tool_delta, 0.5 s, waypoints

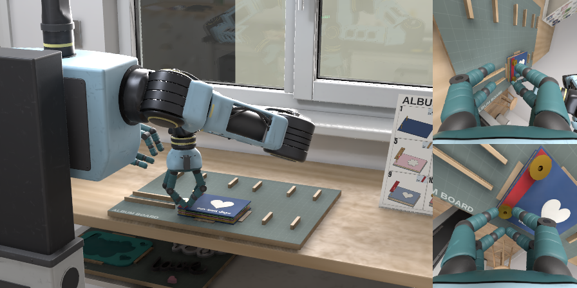R -81 657 1620, 1 100 -7, 98 0 18, 19, tips 18 -17 131, 19 18 131, -19 7 127, -19 -7 127. L -176 597 1790, 73 62 -29, 55 -78 -28, 31, tips 19 23 131, 19 -24 131, -19 -24 131, -19 24 131. Base. Camera 1513, 0 30 95, 100 1 0

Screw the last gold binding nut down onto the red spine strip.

R513483500511500647485t500508497i500485495m500499499r500502499 L500500500500500500501t500501500i500500500m500499500r500500500 B500500500
